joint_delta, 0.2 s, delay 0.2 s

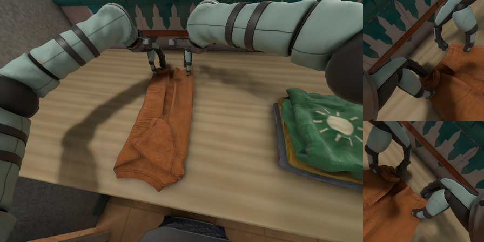R joints 129 23 -102 51 116 -57 65, 729 87 814, -9 16 -98, 98 21 -5, 42, tips 13 12 104, 18 67 106, 4 67 105. L joints 98 62 -59 78 102 -76 52, 726 197 814, -10 -15 -98, -98 21 7, 42, tips 13 -12 104, 18 -66 106, 3 -67 105. Torso joints 63. Base. Head 10 33. Camera 290 17 1125, 53 14 -83, 16 -99 -7

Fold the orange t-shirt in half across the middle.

R494501497506490509504501t500500500i500501500m500501500 L492499500501492509497499t500500500i500500500m500500500
